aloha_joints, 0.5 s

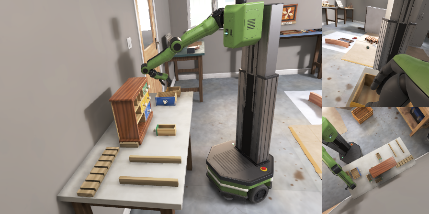R joints 59 19 4 -113 -160, 428 -383 100, -33 -29 -90, -82 56 12, 25, tips 15 27 125, 21 67 126, 4 66 126, -12 67 122. Torso joints 785. Base. Camera 964 1157 663, -26 -87 -42, -93 34 -11
[1.025, 0.333, 0.066, -1.972, -2.788, 0.26, 0.015, 0.027, 0.125, 0.021, 0.067, 0.126, 0.004, 0.066, 0.126, -0.012, 0.067, 0.122, 0.785, 0.000, 0.000, 0.000]

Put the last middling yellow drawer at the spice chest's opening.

[0.888, 0.314, 0.260, -1.978, -2.772, 0.26, 0.015, 0.027, 0.125, 0.021, 0.067, 0.126, 0.004, 0.066, 0.126, -0.012, 0.067, 0.122, 0.785, 0.000, 0.000, 0.000]
